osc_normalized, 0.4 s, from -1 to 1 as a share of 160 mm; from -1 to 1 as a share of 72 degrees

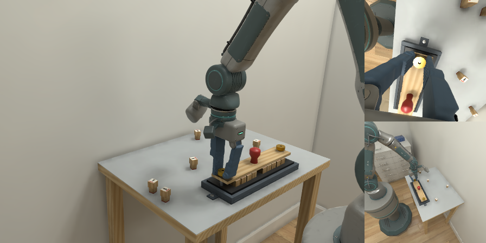R 438 -42 63, 0 1 -100, 99 -13 0, 25. Camera -35 643 494, 63 -70 -34, -74 -67 2

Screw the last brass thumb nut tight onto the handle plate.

[-0.036, -0.051, -0.001, -0.002, 0.002, -0.647, 1.00]
